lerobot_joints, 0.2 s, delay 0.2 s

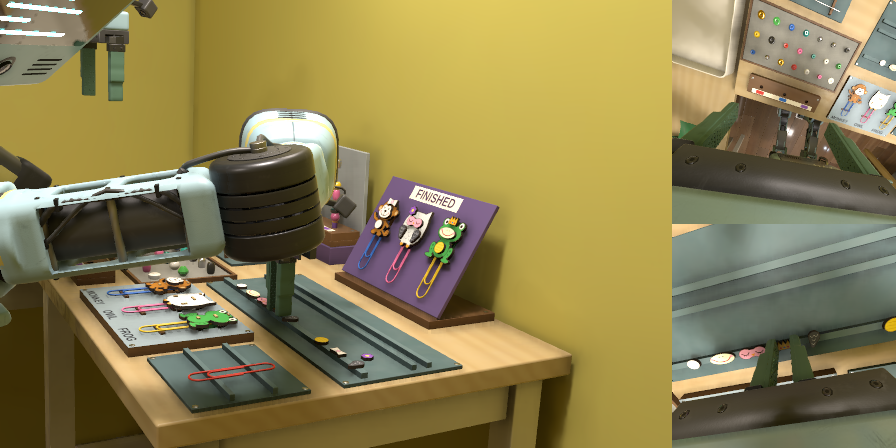R joints 142 42 -95 104 -79 91 -113, 528 -196 12, 1 1 -100, -10 -99 -1, 16. L joints 168 38 -84 96 128 -115 68, 425 193 264, 0 0 -100, 0 -100 0, 110. Torso joints 237. Base. Camera -38 -1115 346, 57 80 -20, 82 -57 5
{"right_j1.pos": 141.7, "right_j2.pos": 41.9, "right_j3.pos": -95.5, "right_j4.pos": 103.5, "right_j5.pos": -78.6, "right_j6.pos": 91.3, "right_j7.pos": -112.8, "right_grip.pos": 15, "left_j1.pos": 167.8, "left_j2.pos": 38.4, "left_j3.pos": -84.0, "left_j4.pos": 96.2, "left_j5.pos": 128.1, "left_j6.pos": -115.0, "left_j7.pos": 68.4, "left_grip.pos": 100, "t1.pos": 236.5, "forward.pos": 0.0, "left.pos": 0.0, "turn_left.pos": 0.0}

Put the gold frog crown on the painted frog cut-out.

{"right_j1.pos": 143.0, "right_j2.pos": 42.5, "right_j3.pos": -94.5, "right_j4.pos": 104.5, "right_j5.pos": -77.4, "right_j6.pos": 92.6, "right_j7.pos": -112.1, "right_grip.pos": 11, "left_j1.pos": 167.8, "left_j2.pos": 38.4, "left_j3.pos": -84.0, "left_j4.pos": 96.2, "left_j5.pos": 128.1, "left_j6.pos": -115.0, "left_j7.pos": 68.4, "left_grip.pos": 100, "t1.pos": 236.5, "forward.pos": 0.1, "left.pos": 0.1, "turn_left.pos": 0.0}
